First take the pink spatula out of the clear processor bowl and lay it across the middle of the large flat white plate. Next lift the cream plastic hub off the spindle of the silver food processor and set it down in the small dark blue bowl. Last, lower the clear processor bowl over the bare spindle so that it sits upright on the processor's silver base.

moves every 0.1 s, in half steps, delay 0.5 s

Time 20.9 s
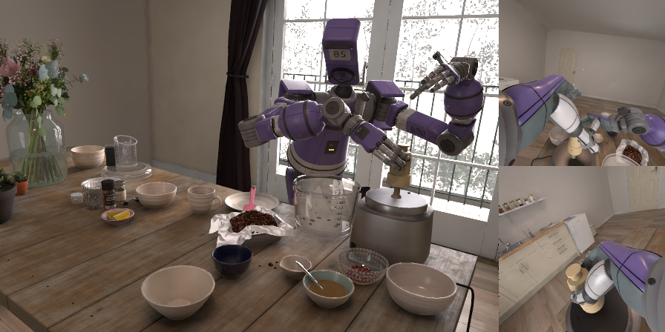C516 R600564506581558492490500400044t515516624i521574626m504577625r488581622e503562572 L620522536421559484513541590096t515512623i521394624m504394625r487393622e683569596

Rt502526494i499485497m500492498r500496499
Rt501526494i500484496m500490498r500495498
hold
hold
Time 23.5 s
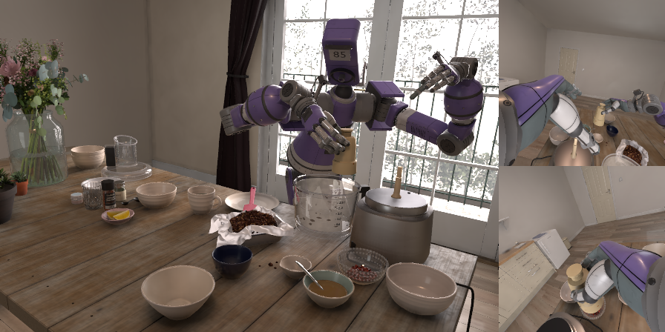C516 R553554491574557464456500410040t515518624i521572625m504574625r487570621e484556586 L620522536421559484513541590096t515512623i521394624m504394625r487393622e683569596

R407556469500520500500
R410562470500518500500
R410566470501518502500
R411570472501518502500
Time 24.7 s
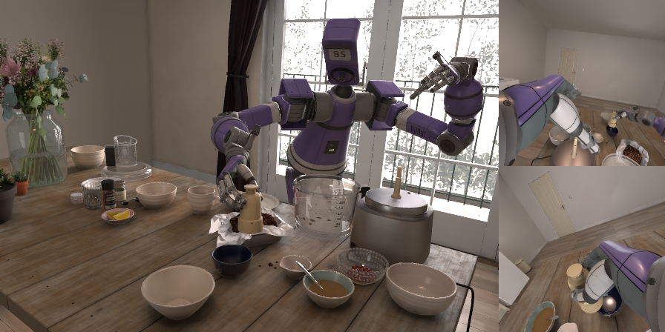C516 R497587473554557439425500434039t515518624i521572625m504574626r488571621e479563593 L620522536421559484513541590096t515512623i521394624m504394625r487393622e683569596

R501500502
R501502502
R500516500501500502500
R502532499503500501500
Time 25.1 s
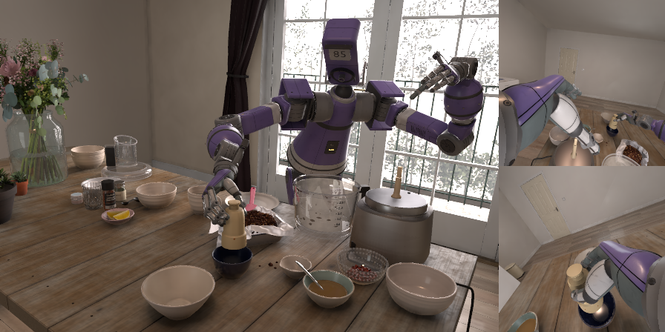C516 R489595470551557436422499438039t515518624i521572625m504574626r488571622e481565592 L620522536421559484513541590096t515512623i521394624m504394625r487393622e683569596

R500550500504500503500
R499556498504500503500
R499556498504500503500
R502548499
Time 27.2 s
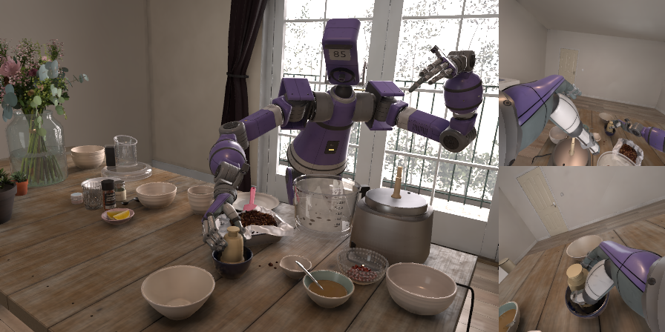C516 R489612470549561438422500438045t515516624i521574625m504576626r488573622e484571590 L621517544421559484512541590096t515512623i521394624m504394625r487393622e686566597

R513420543509486504500e467452533
R540420542514480506500
R561424538518476509500
R573428536521472510500
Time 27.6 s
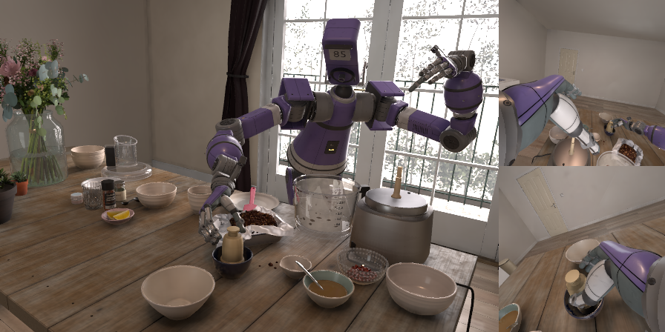C516 R486604475549561438422500438067t515506624i522587626m504588626r487588622e478566595 L621517544421559484513541590096t515512623i521394624m504394625r487393622e686566597

R578432536521470510500
R580440537521470510500
R583446538521470510500
R586456539523470510500
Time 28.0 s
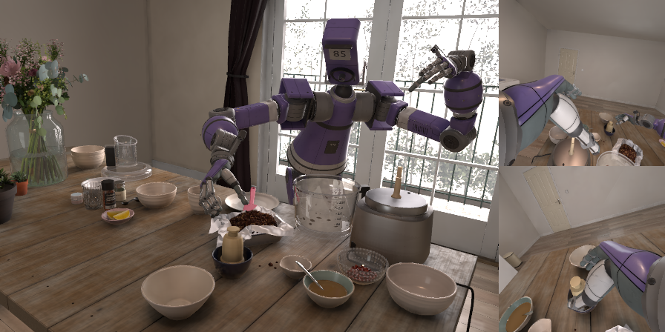C516 R489590482552566446427502432072t515503624i522590625m504590626r487591622e474559600 L621516544421559484513541590096t515512623i521394624m504394625r487393622e686566597

R583466538523470510500
R586476539523468510500e526484464
R583488538521470510500e525484466
R581500539521472510500
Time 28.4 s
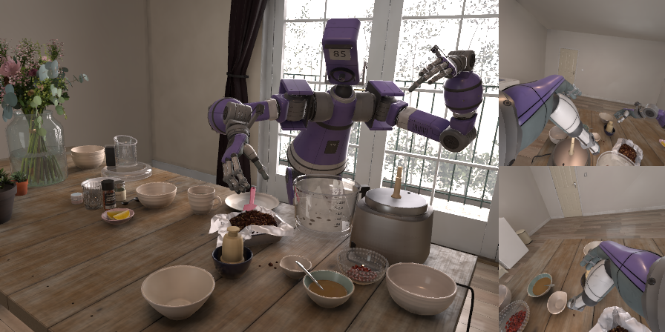C516 R507576492556577469443509418072t515503624i522590625m504590626r487591622e475554598 L621517544421559484513541590096t515512623i521394624m504394625r487393622e686566597

R583510538521470510500
R586518539523468510500
R586526539523470510500
R584536540521472510500
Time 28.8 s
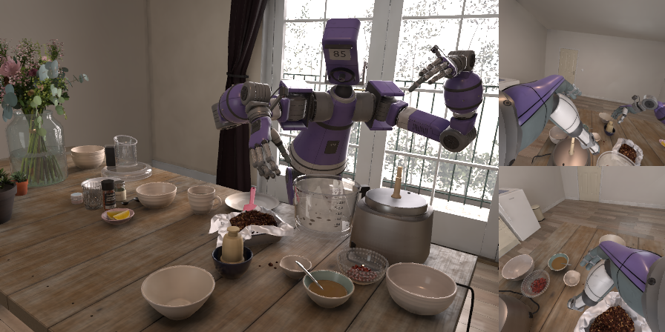C516 R524570501554584494461519410072t515503624i522590625m504590626r487591622e480551590 L621517544421559484513541590096t515512623i521394624m504394625r487393622e686566597

R577546539518476509500
R563560535513482507500
R543562527508490503500e507518496
R526554520
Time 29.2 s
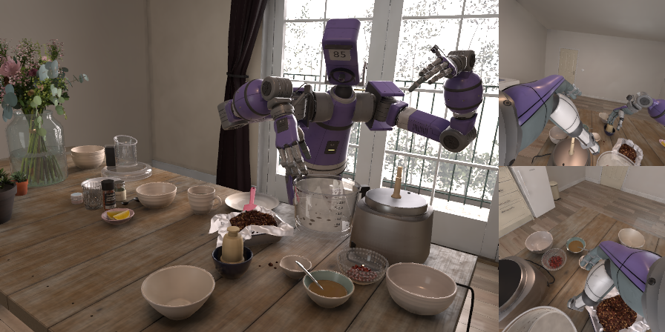C516 R541572509547586518478531408072t515503624i522590625m504590626r487591622e487551582 L621517544421559484513541590096t515512623i521394624m504394625r487393622e686566597

R515540515
R506522508500500500500
hold
hold
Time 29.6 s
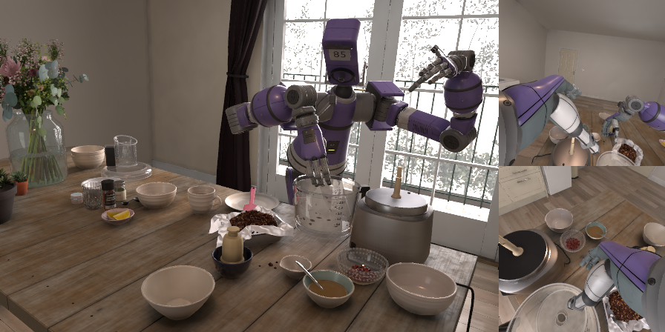C516 R555582517538586534490540409072t515503624i522590625m504590626r487591622e492554578 L621517544421559484513541590096t515512623i521394624m504394625r487393622e686566597

R499510498t500503500i499497500m500497500r500498500
R499522498t500506500i499495500m500495500r500496500
R500530500i500495500m500495500r500495500
R500528500t500505500i500495500m500495500r500495500
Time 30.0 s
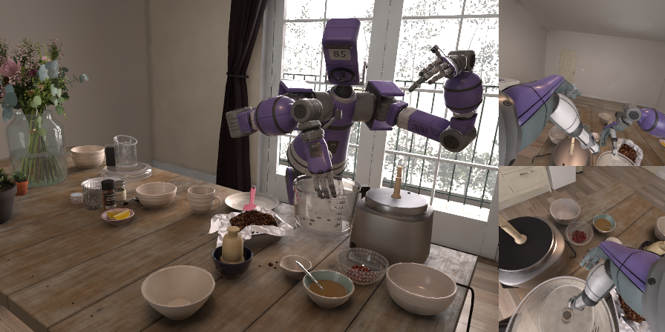C516 R558589520538585536491541409072t515503624i522590625m504590626r487591622e491556579 L621517544421559484513541590096t515512623i521394624m504394625r487393622e686566597

R500526500t500505500i500495500m500495500r500495500
R500526500i500495500m500495500r500495500
R500528500t500504500i500495500m500495500r500495500
R500528500t500504500i500495500m500495500r500495500
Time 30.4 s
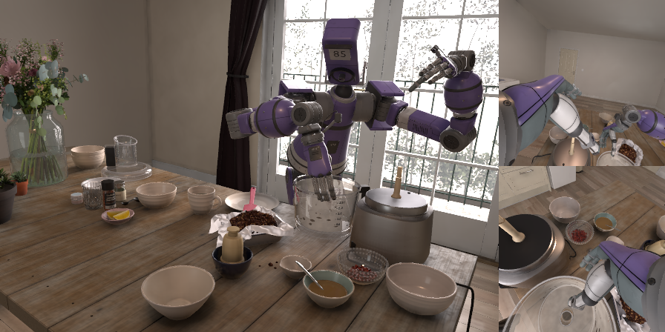C516 R558593520538585536491542409063t515508624i521586625m504586626r488587622e491558579 L621517544421559484513541590096t515512623i521394624m504394625r487393622e686566597

R500528500t500504500i500495500m500494500r500495500
R500528500t500504500i500495500m500494500r500495500
R500528500t500504500i500495500m500494500r500495500
R500528500t500504500i500495500m500494500r500495500
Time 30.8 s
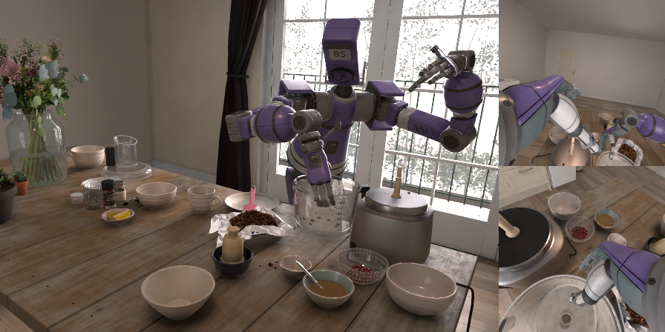C516 R558598520538585536491542409053t515512624i521580625m504580626r488582622e491559580 L621517544421559484513541590096t515512623i521394624m504394625r487393622e686566597

R502528499t500504500i500495500m500494500r500494500
R502524499t500504500i500495500m500494500r500494500
R500514500t500504500i500495500m500494500r500494500
Rt500505500i500495500m500494500r500494500
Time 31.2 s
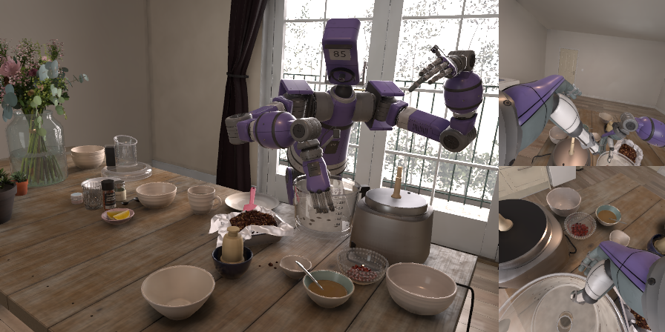C516 R558604520538585536491542409040t515517624i521573625m504572626r488575622e491562580 L621517544421559484513541590096t515512623i521394624m504394625r487393622e686566597

Rt500505500i500495500m500494500r500494500
Rt500505500i500495500m500494500r500494500
Rt500505500i500495500m500494500r500494500
Rt500505500i500494500m500494500r500494500
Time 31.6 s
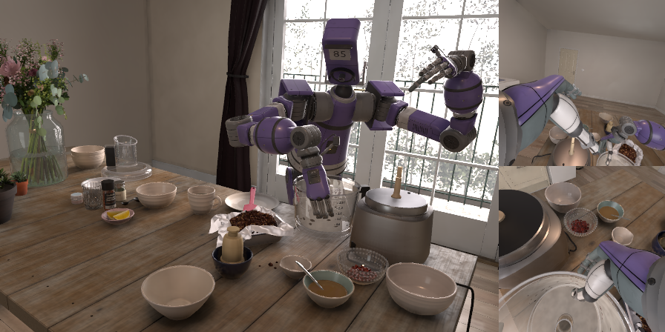C516 R558609520538585536491542409028t515522624i521567625m504565626r488567622e491564581 L621517544421559484513541590096t515512623i521394624m504394625r487393622e686566597

Rt500505500i500494500m500494500r500494500
Rt500505500i500494500m500497499r500494500
Rt500505500i500494500m500499499r500495500
R501500502t500506500
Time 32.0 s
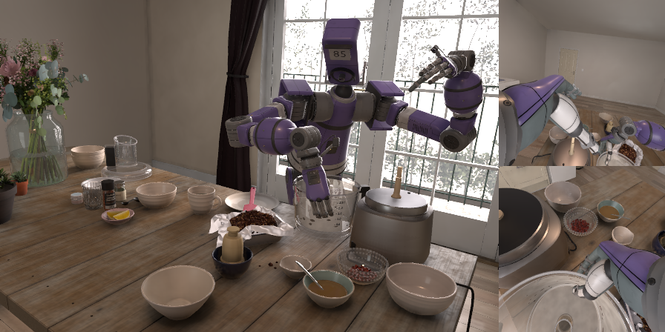C516 R558609520538585535491541409016t515528625i521560626m504557626r488560622e491564581 L621517544421559484513541590096t515512623i521394624m504394625r487393622e686566597

Rt500502499i500498499m500498499r500498499
Rt501514495i499491496m501493497r500496498
Rt503527488i499484492m501489494r501495497
Rt505536482i498480490m501487493r501494497
